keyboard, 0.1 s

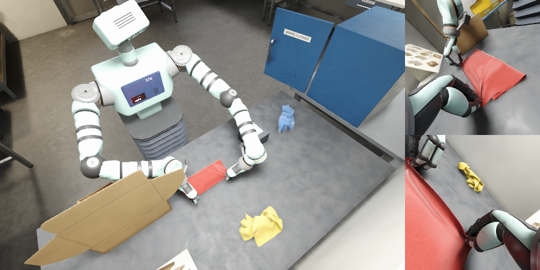R -109 909 331, 2 100 -3, 65 -4 -76, 0, tips 12 37 103, 17 47 104, 3 46 104. L 68 908 437, -10 99 14, 82 0 57, 0, tips 13 -36 103, 17 -47 105, 4 -45 104. Base. Camera 925, -6 79 61, 100 7 0

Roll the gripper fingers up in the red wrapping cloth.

R> d1 s1 z8 thumb -1 -6 1 index 0 4 1 middle 0 3 0 L> s1 z8 thumb 0 6 2 index -1 -5 1 middle 0 -3 1
